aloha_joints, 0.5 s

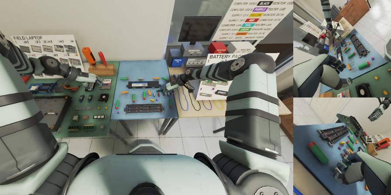R joints 114 18 8 81 -28 -39 -88, 519 -160 23, 0 1 -100, -4 100 1, 16, tips 12 25 105, 20 54 106, 5 53 105, -8 34 55. L joints 143 7 -39 105 -67 -30 -66, 445 274 179, 0 0 -100, -34 94 0, 30, tips 12 -18 104, 18 -61 105, 3 -61 105, -10 -61 102. Torso joints 690. Base. Head 0 58. Camera 124 0 608, 53 0 -85, 0 -100 0
[2.491, 0.130, -0.688, 1.837, -1.177, -0.528, -1.147, 0.37, 0.012, -0.018, 0.104, 0.018, -0.061, 0.105, 0.003, -0.061, 0.105, -0.010, -0.061, 0.102, 1.989, 0.318, 0.131, 1.413, -0.497, -0.683, -1.536, 0.20, 0.012, 0.025, 0.105, 0.020, 0.054, 0.106, 0.005, 0.053, 0.105, -0.008, 0.034, 0.055, 0.690, 0.000, 0.000, 0.000, -0.001, 1.014]

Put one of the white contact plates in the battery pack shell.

[2.491, 0.130, -0.688, 1.837, -1.177, -0.528, -1.147, 0.38, 0.012, -0.018, 0.104, 0.018, -0.060, 0.105, 0.004, -0.061, 0.105, -0.011, -0.061, 0.102, 1.989, 0.317, 0.131, 1.414, -0.498, -0.683, -1.536, 0.00, 0.012, 0.034, 0.105, 0.020, 0.042, 0.106, 0.005, 0.044, 0.105, -0.008, 0.034, 0.055, 0.690, 0.000, 0.000, 0.000, -0.001, 1.014]
